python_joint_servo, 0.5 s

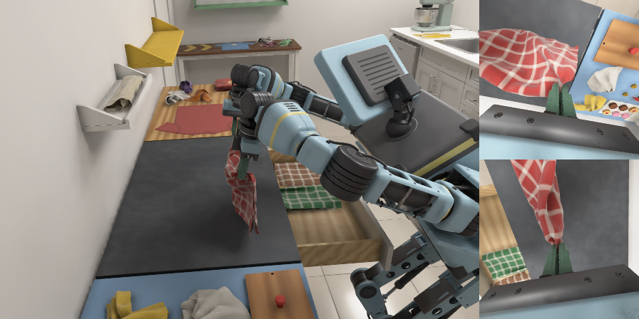R joints 137 38 -71 82 94 -105 -44, 596 -232 1054, 20 12 -97, 98 -1 20, 3. L joints 149 9 -90 68 -81 96 60, 597 22 1053, 24 0 -97, 1 100 0, 4. Torso joints 302. Base. Camera 658 977 1600, -5 -88 -46, -100 8 -4
right.servo_j([2.392, 0.667, -1.245, 1.435, 1.632, -1.833, -0.765])
right.gripper.move(0.003)
left.servo_j([2.595, 0.151, -1.565, 1.193, -1.406, 1.673, 1.042])
left.gripper.move(0.004)
torso.move(0.302)
base.move(0.000, 0.000, 0.000)

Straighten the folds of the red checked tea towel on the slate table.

right.servo_j([2.527, 0.778, -1.313, 1.617, 1.793, -1.846, -0.653])
right.gripper.move(0.000)
left.servo_j([2.663, 0.214, -1.512, 1.384, -1.334, 1.731, 1.188])
left.gripper.move(0.000)
torso.move(0.304)
